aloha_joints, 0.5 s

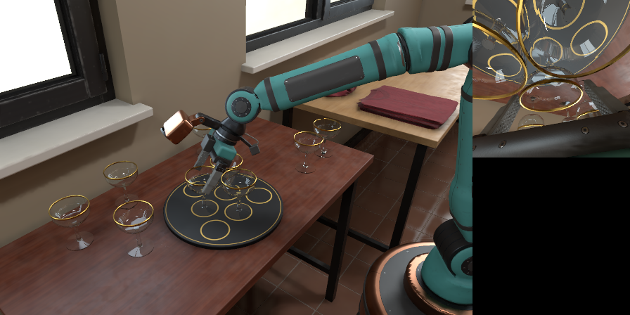R joints -44 7 104 16 41 -31, 578 553 878, 22 47 -86, -90 43 0, 106. Camera -98 1020 1428, 65 -56 -52, -66 -75 -1
[-0.765, 0.122, 1.812, 0.287, 0.712, -0.536, 0.96]

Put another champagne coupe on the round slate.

[-0.764, 0.125, 1.735, 0.261, 0.785, -0.502, 1.00]
